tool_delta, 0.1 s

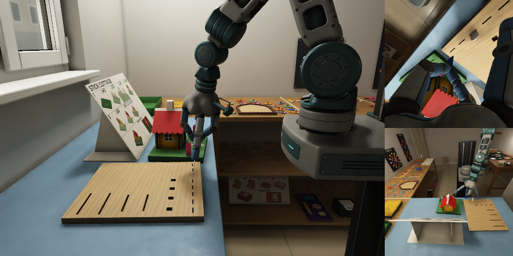R 8 271 804, -16 96 22, -99 -17 2, 0, tips 0 -8 156, 115 0 145, 0 7 156, -116 0 145. Base. Camera 382, 0 29 96, 100 1 0

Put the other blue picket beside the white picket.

R452495512507499503500t500512493i493500505m500483489r507500505 B500500500
